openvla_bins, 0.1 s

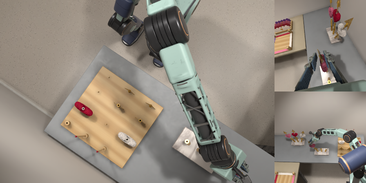R 348 275 1126, 49 43 76, -56 82 -10, 28. Base. Camera 2158, 0 -12 -99

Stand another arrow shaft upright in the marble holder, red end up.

128 128 128 128 128 128 62 128 128 128
